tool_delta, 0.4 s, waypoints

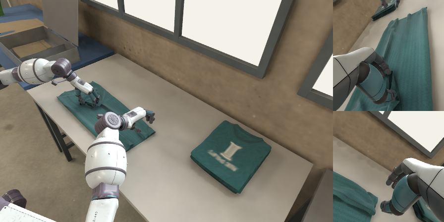R -95 793 757, 29 91 28, 65 -41 64, 50, tips 21 23 153, 30 93 155, 6 93 155. L -457 872 1010, 0 100 0, -99 0 16, 50, tips 21 -23 153, 30 -93 154, 6 -93 155. Base. Camera 1709, 2 68 74, 100 -3 0

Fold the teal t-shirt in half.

R500500500500500500501t500500500 L534499494500500500501t500500500i500500500m500500500 B500500500
